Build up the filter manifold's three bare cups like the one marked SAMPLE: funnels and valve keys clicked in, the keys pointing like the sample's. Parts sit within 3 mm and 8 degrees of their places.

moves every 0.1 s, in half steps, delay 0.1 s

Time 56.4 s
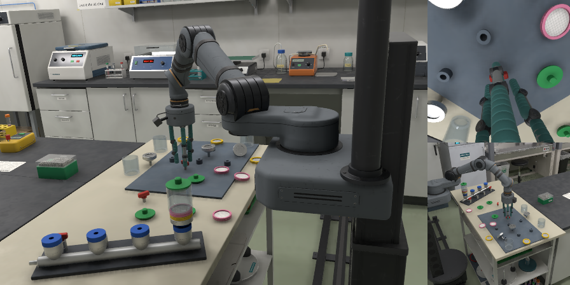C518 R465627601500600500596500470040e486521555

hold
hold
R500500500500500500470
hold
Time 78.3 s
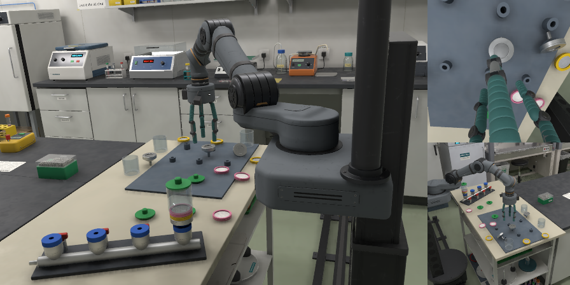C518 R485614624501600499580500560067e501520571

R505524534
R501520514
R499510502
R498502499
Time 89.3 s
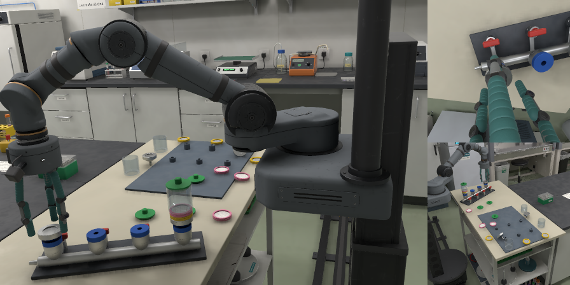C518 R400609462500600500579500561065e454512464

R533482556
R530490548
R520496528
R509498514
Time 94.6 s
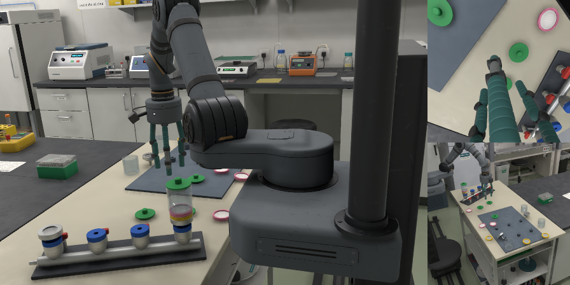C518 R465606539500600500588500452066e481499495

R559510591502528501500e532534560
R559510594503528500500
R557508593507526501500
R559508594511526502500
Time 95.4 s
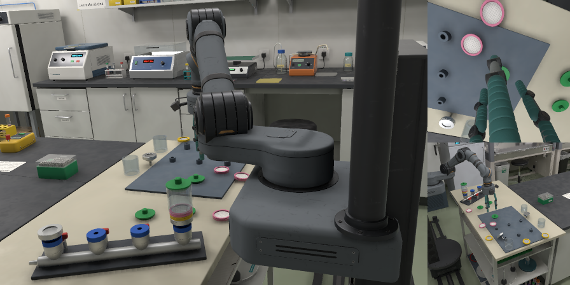C518 R489611576499599510564509424066e494511515

R559510597527526508500
R559510597527526508500
R556510597528526511500
R557510595526526512500
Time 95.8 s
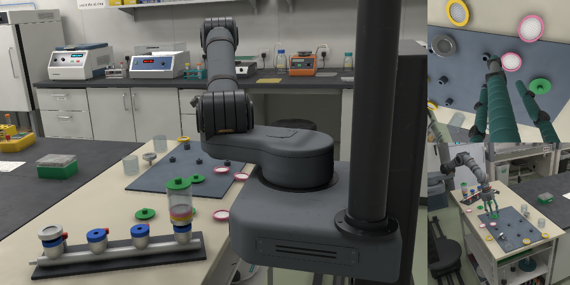C518 R502613596498596529547527416066e502517521

R556512591526524512500
R549514583525522514500
R540518567522516511500
R529520552516512509500
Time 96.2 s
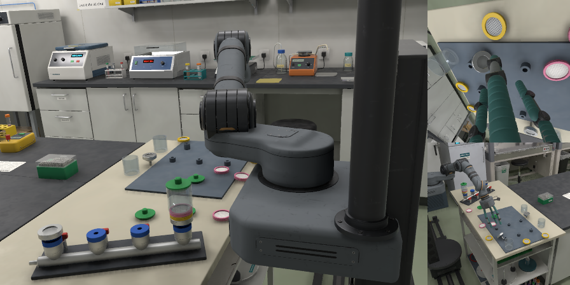C518 R514616615496589545528545415066e511526528

R515520532512508505500
R504516517507504504500
R496508505504502501500
hold
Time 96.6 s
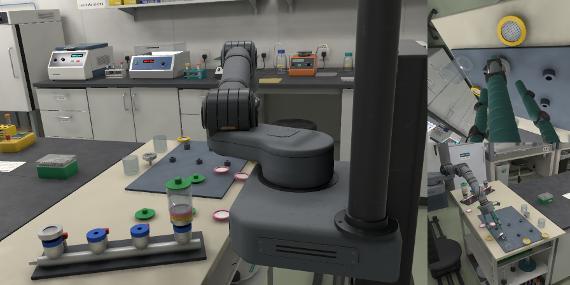C518 R518620623495585553520552417066e514532531

hold
hold
R499506502500504503500
R499512504500508506500
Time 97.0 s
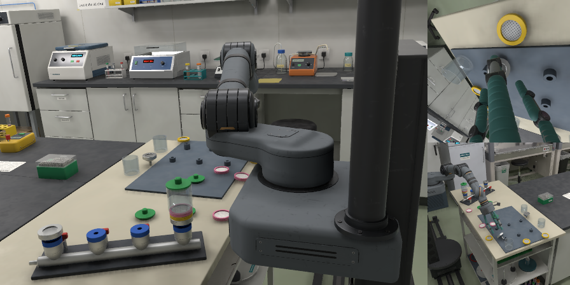C518 R518620623495584553520553418066e514532531

R499518507501514508500
R499522513501518511500
R500530518
R499534523500504503500
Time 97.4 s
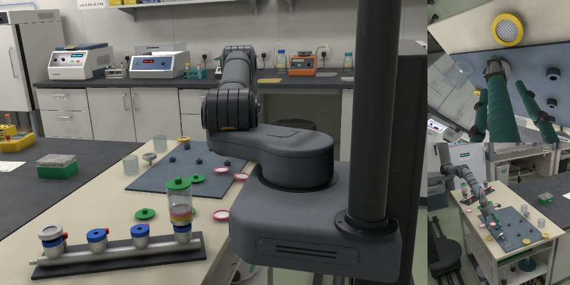C518 R518624625495584554508554416066e514535532

R498528517
R498516511
R499504504
R500502500
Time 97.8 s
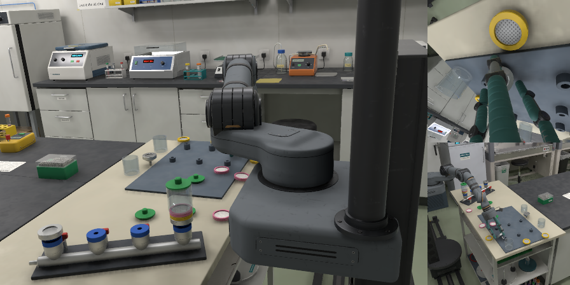C518 R518630628495584554506554416066e514541536

hold
R500502500500500500478
hold
hold
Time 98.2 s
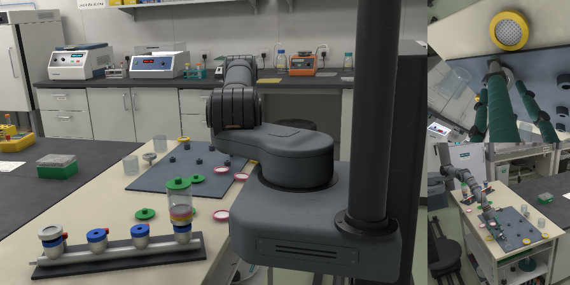C518 R518630628495584554506554416063e515541536

hold
hold
hold
hold
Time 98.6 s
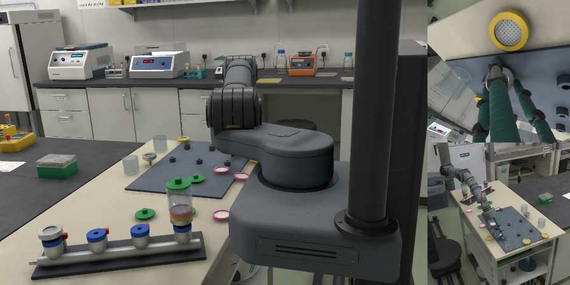C518 R518630628495584554506554416053e515541536

hold
hold
hold
R500490494
R499478486500500497500
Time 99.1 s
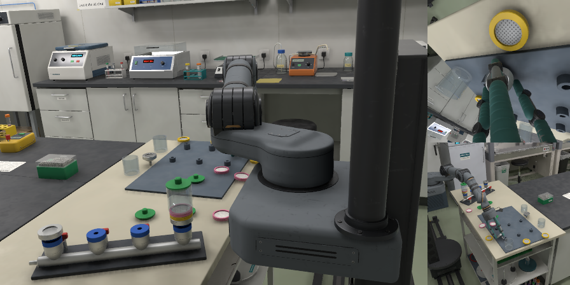C518 R518630628495584554506554416053e515541536

R496466478498496493500
R490462472495492490500
R490472472494492489500
R492486479495494490500
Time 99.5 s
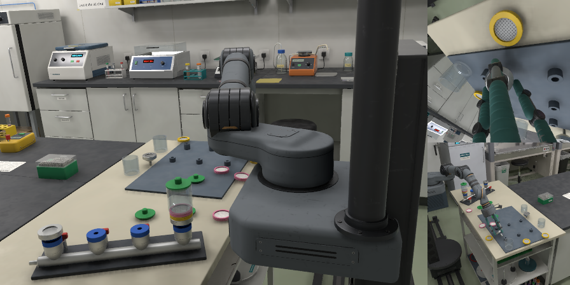C518 R516623623498585552512552416053e511533532

R494494489
hold
hold
hold
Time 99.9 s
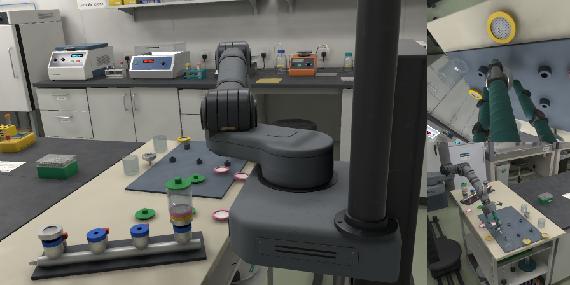C518 R515622621499586551515550415053e510532531

R497492495498498496500
R493482486497494492500
R482474466492488485500
R472474447489484479500
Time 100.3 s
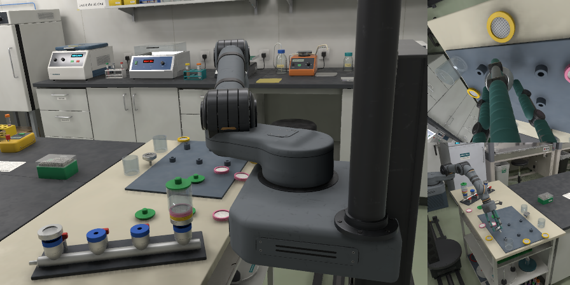C518 R514620619501587549520548415053e509530530

R461478432486482477500
R457482425483480474500
R458484421481480473500
R458484421480480474500
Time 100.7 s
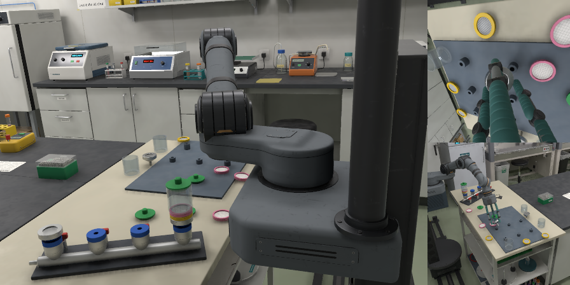C518 R506615605510591541540534415053e500522523

R458486421480478474500
R457488422479478476500
R457488422479478476500
R456486419479476479500
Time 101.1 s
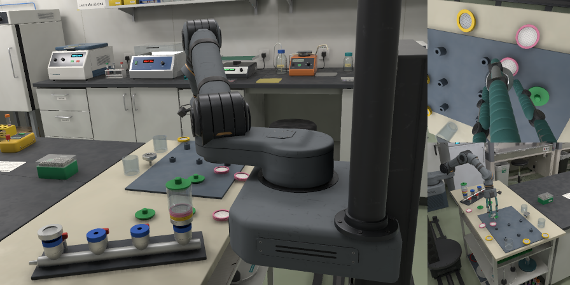C518 R497612588521593530557513419053e490516515

R453486414482474481500
R450486411483472486500
R447486406486470488500
R445486404488470489500
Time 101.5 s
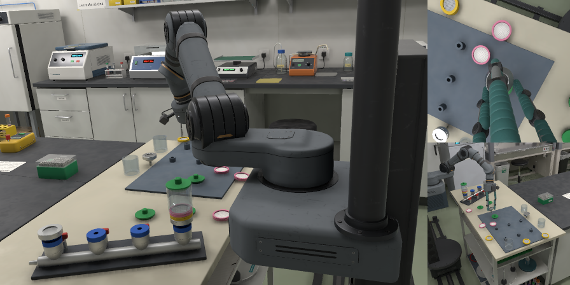C518 R487609570527593524573496432053e481510506

R445484402488468489500
R445484402487468491500
R444486403488468492500
R445488404488468492500
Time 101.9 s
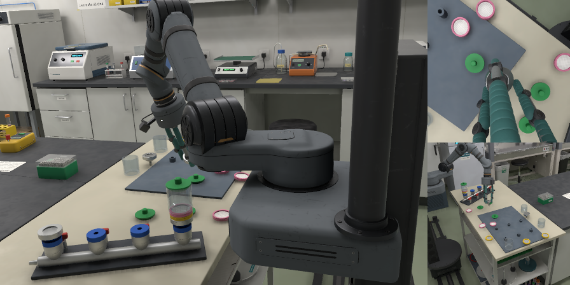C518 R475606550528593523586486452053e475503491

R444488403489468491500
R445486404489468491500
R445486404488468492500
R445488404488468492500
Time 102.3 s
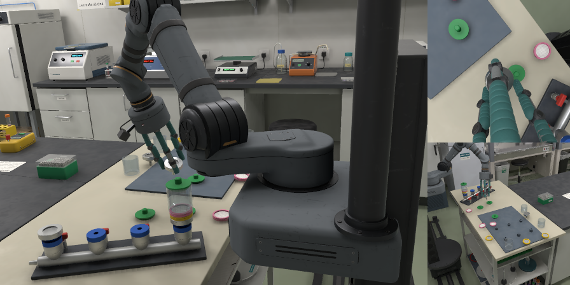C518 R463603530528593523594478476053e469498476

R445488404489468491500
R445488404489468491500
R444488403490468494500
R445490404490468494500
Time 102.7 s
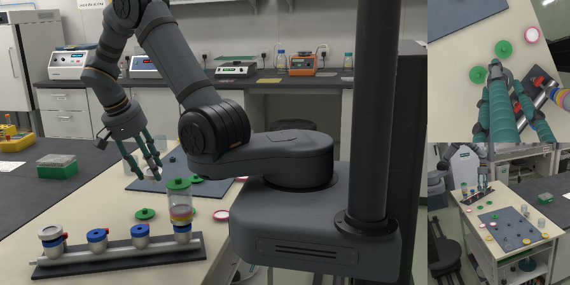C518 R451601509528593523596471501053e464495463

R445490404488468492500
R445490404489468491500
R444492406489468491500
R447494406490470494500
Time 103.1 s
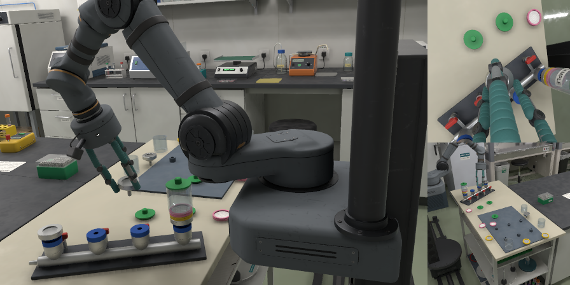C518 R439598489528593523590466526053e460494450

R449496410490470494500
R454500419491472495500
R460506433491476495500
R467510444493480496500
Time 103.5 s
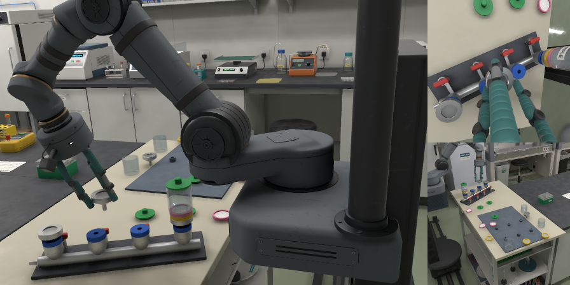C518 R428598470528593523580464547053e454495440

R479520463494486498500
R490526481497490497500
R498522496
R502514501
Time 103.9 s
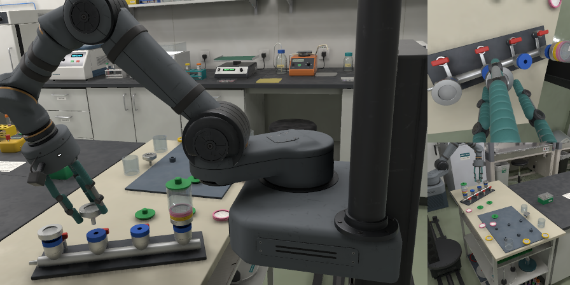C518 R424603463529593523574464556053e450499436

R503506503
hold
hold
R501506498
R501514498
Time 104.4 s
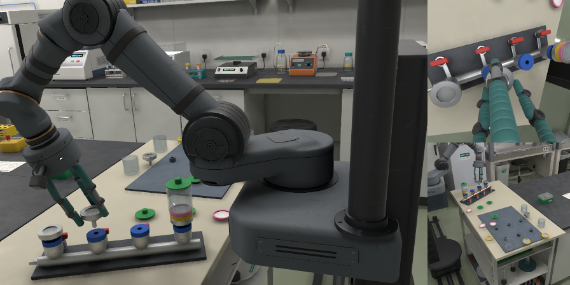C518 R424604464528593523574464556053e449499436

R501518498
R500516500
R500514500
R500510500
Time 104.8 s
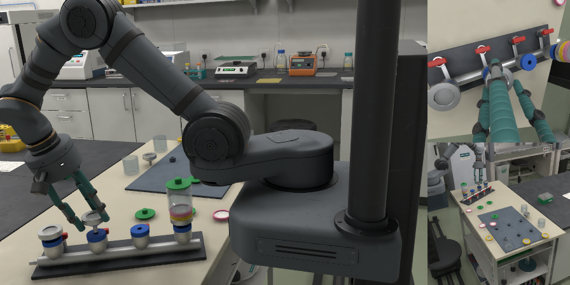C518 R424607464528593523574464556053e448501436

hold
hold
hold
R500506500
R498514499
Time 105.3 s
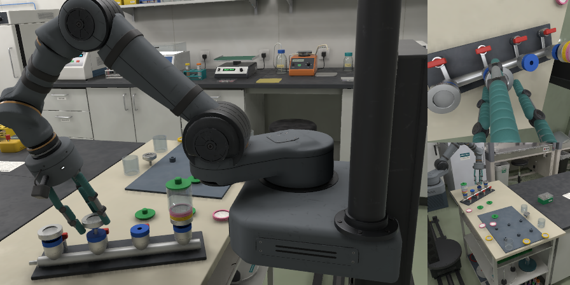C518 R424609464528593523575464556053e447502436

R498516499
R498516499
R500512500
R500508500499500502515
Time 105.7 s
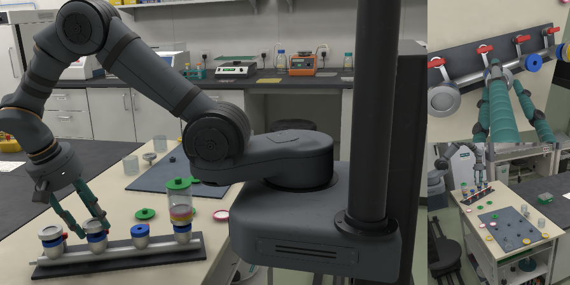C518 R424612463528593523574464556053e446503437

R500504500499500502514
R500502500500500500500
hold
hold
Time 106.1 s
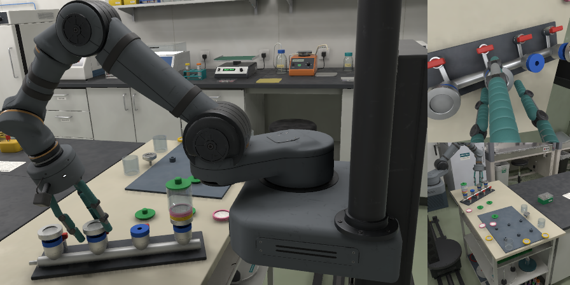C518 R424613463528593522575464556067e445504437

hold
hold
hold
R497486497
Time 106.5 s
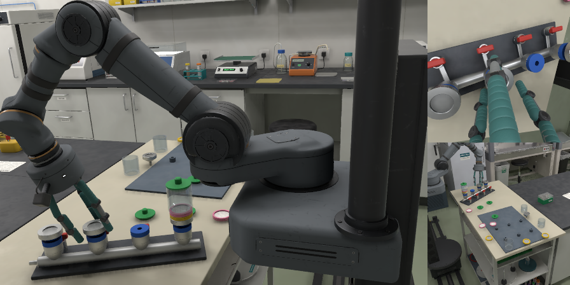C518 R424613463528593522575464556067e445504437

R491472495
R486464498496500505500
R483464507491500511500
R482470527484500518500e536474526
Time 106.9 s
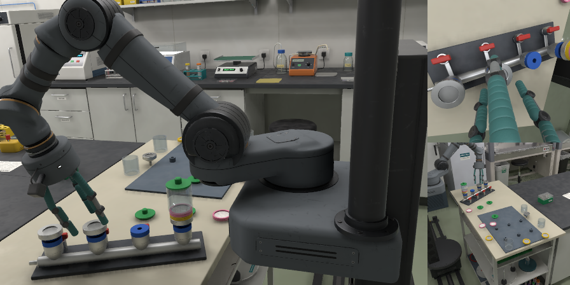C518 R422607463526594521575467557067e447501436

R480480544479500524500
R481488549478500528500
R481492549479500527500
R487494536484500518500
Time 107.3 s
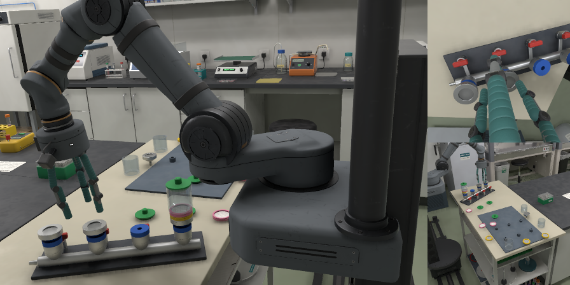C518 R418603472508599506579490560067e455496445

R490496523489500512500
R495500509
hold
hold
